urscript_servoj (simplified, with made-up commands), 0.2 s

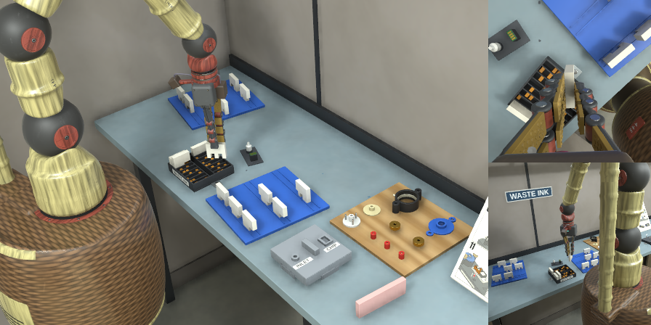R joints 8 -3 36 116 -1 30 51, 427 -57 136, 1 -1 -100, -85 -53 0, 11. Torso joints 250. Base. Camera -620 -1279 1171, 56 60 -57, 68 -73 -9
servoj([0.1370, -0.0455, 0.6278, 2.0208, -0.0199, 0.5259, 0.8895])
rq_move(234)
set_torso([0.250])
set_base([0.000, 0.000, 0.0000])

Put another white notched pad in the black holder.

servoj([0.0249, -0.0731, 0.6360, 2.0568, 0.0079, 0.5126, 0.6576])
rq_move(241)
set_base([0.000, 0.000, 0.0001])
